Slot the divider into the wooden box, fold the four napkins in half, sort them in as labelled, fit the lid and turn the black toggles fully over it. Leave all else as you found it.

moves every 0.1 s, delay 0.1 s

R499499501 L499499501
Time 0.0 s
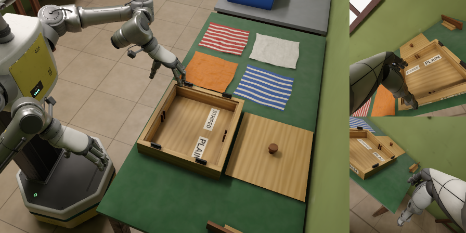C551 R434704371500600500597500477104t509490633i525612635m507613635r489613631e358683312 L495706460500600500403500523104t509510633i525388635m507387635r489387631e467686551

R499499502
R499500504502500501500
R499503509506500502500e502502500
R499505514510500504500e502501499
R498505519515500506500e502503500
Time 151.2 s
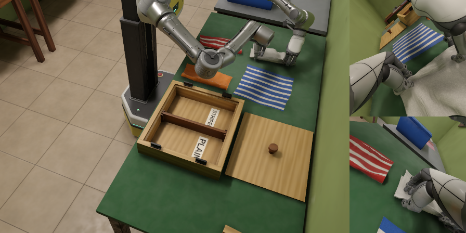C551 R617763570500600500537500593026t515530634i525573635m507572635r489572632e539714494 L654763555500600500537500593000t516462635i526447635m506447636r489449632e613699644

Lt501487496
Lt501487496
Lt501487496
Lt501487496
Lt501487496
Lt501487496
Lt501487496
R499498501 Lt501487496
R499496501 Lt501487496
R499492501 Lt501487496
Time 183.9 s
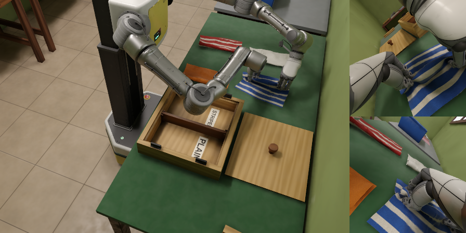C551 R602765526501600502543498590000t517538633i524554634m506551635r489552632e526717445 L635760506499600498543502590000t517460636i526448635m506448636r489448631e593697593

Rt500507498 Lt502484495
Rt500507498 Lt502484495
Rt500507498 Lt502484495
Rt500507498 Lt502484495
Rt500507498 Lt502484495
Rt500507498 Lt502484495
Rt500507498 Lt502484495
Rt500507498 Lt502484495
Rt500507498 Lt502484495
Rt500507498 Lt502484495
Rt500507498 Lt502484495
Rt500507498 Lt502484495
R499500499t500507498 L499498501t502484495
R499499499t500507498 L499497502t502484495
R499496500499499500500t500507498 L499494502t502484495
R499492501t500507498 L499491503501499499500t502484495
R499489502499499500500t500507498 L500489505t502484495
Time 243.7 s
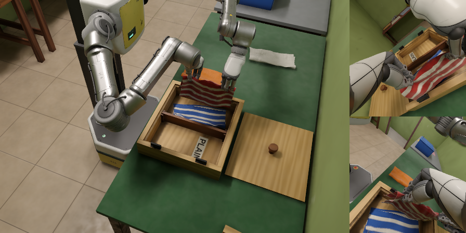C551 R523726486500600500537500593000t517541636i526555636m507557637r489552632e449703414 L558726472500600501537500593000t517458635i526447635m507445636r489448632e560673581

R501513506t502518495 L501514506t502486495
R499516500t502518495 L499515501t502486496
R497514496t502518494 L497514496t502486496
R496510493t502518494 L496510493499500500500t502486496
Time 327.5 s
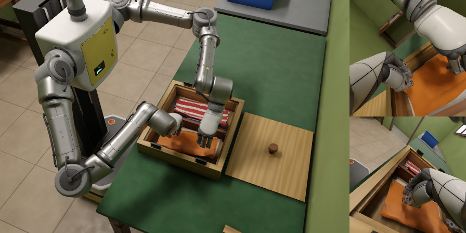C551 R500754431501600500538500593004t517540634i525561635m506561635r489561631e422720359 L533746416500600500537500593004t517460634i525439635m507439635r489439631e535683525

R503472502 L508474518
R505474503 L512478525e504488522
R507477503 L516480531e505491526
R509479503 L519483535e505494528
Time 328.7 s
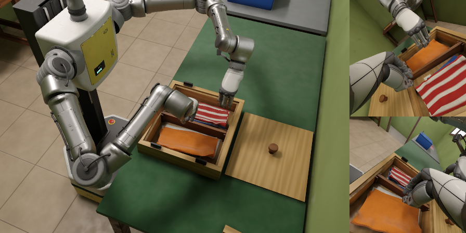C551 R515735434500600500539500592004t517540634i525561635m506561635r489561631e439709362 L556729454500600499537500593004t517460634i525439635m507439635r489439631e538674558

R529496502500503500500 L523497534e499500515
R530497501500503500500 L524497533e498498514
R531497501500503499500 L523498532
R532497501500503499500 L522498530
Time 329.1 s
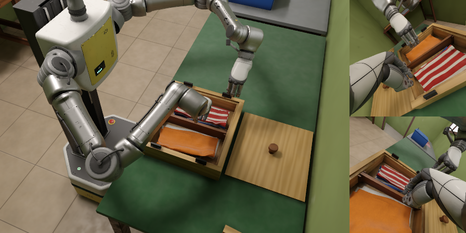C551 R529734434499600501543500590004t517540634i525561635m506561635r489561631e448708366 L566728469500600499537500593004t517460634i525439635m507439635r489439631e537674567

R532497501500504499500 L522498528
R532498500499504499500 L521498527
R532499499499503499500 L520499525
R532500499500503499500 L519499522
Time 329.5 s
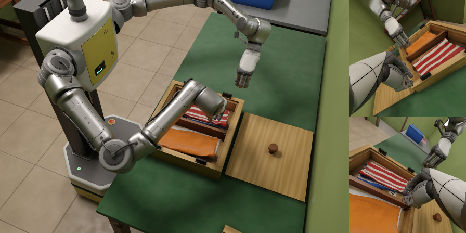C551 R543733434499600500548500588004t517540634i525561635m506561635r489561631e457706373 L576728481500600500537500593004t517460634i525439635m507439635r489439631e536676573

R533501498500504499500 L519499521e501499497
R534503497500504499500 L518500520
R535504497500504499500 L518500519
R536506497499504499500 L518500518
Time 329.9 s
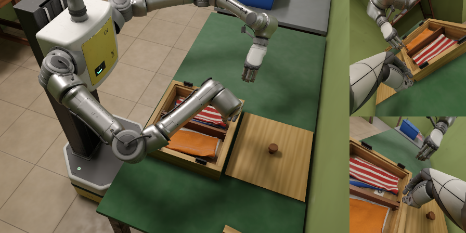C551 R558734434499600501552500585004t517540634i525561635m506561635r489561631e467704381 L585728490500600500537500593004t517460634i525439635m507439635r489439631e536676574

R537507496499504499500 L517500517
R536507496500504498500 L515501515
R531506496500503498500 L512500511
R525505496499503499500 L509500508
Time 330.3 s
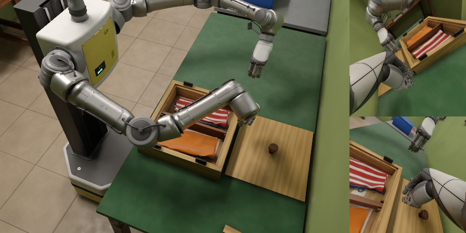C551 R574738432499600501557500582004t517540634i525561635m506561635r489561631e476701392 L593729497500600500537500593004t517460634i525440635m507439635r489439631e536677573

R516503497 L506499505
R509501498 L503499503
R503500498500501499500
hold
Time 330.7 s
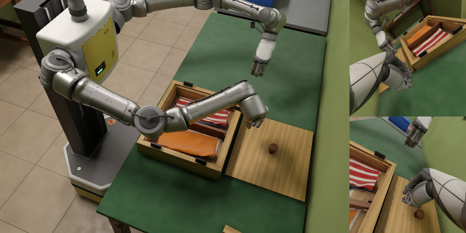C551 R582739431500600500559500581004t517540634i525561635m506561635r489561631e482698401 L596729499500600500537500593004t517460634i525439635m507439635r489439631e537678571

hold
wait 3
L498499499
R497498499 L498499498
hold
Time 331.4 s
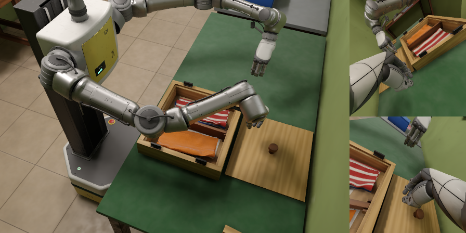C551 R582739431500600500559500581004t517540634i525561635m506561635r489561631e482698401 L596729499500600500537500593004t517460634i525439635m507439635r489439631e537678571

hold
L498498499
hold
B503499500
B510498501
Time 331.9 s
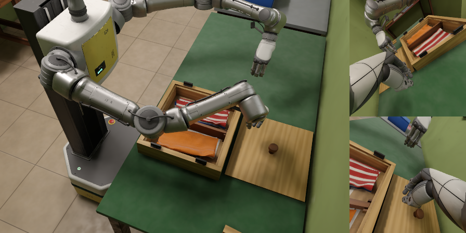C551 R582739431500600500559500581004t517540634i525561635m506561635r489561631e482698401 L596729499500600500537500593004t517460634i525439635m507439635r489439631e537678571

B521496502
B530495503
R501502498 L501502498 B537494503
B539493503
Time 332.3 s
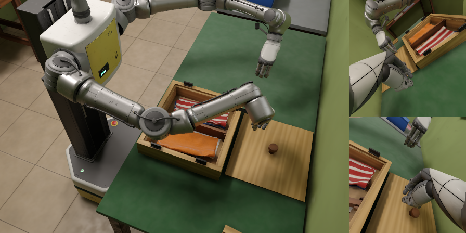C551 R588739428500600500559500581004t517540634i525561635m506561635r489561631e490698398 L602729496500600500536500593004t517460634i525439635m507439635r489439631e543678567

B538493503
B534494503
B527495502
B516497502
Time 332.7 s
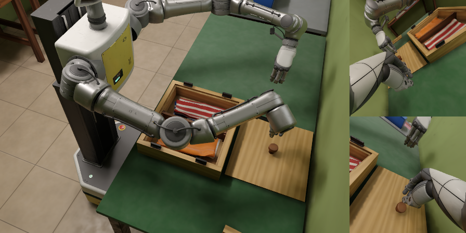C551 R604739420500600500558500581004t517540634i525561635m506561635r489561631e504698389 L617730488500600500535500594004t517460634i525439635m507439635r489439631e557678560

hold
hold
hold
hold
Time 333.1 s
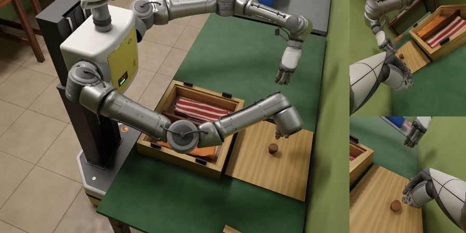C551 R607739419500600500558500582004t517540634i525561635m506561635r489561631e508698387 L620729487500600500535500594004t517460634i525439635m507439635r489439631e560678559

hold
hold
hold
hold
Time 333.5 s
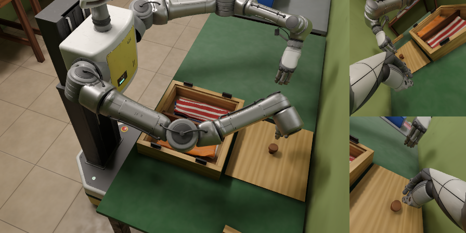C551 R607739419500600500558500582004t517540634i525561635m506561635r489561631e508698387 L620730487500600500535500594004t517460634i525439635m507439635r489439631e560678558

hold
hold
R498500499t499497500i500503500m500503500r500503500
R498500499t499494500i500506500m500506500r500506500
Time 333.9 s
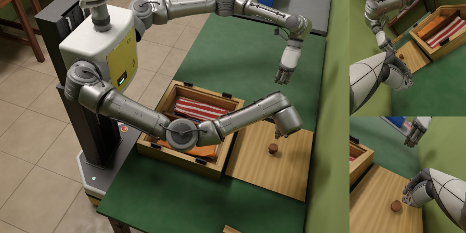C551 R607739419500600500558500582004t517540634i525561635m506561635r489561631e508698387 L620729487500600500535500594004t517460634i525439635m507439635r489439631e560678558

R497501499t499491500i500509500m500509500r500509500
R497503498t498490500i500510500m500510500r500510500
R497505496t498489500i500511500m500511500r500511500
R497506496500501500500t498489500i500511501m500511501r500511500
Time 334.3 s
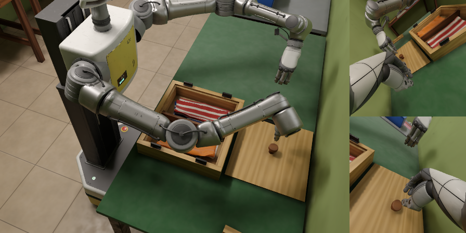C551 R607740418500600500558500582022t515531634i525570635m506570635r489571631e508698387 L620729487500600500535500594004t517460634i525439635m507439635r489439631e560678558

R496507496t498489499i500511500m500511500r500511500
R496507497t498490500i500509500m500509500r500509500
R497507497t499494500
R497507497
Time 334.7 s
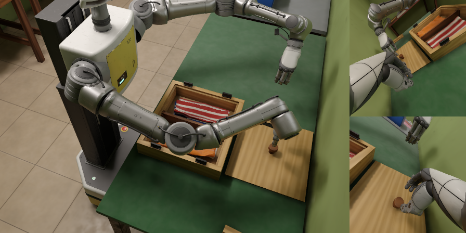C551 R606744417500600500558500581050t513518634i525584635m506584635r489585631e507701386 L620729487500600500535500594004t517460634i525439635m507439635r489439631e560678558

R497507497500501500500
R497507497
R498507498
R498507499
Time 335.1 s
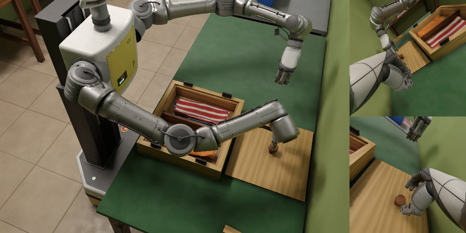C551 R606747416500600500559500581055t513515634i525586635m506586635r489587631e506703386 L620729487500600500535500594004t517460634i525439635m507439635r489439631e560678558

R498506499
R498507499
R498507500
R498507500
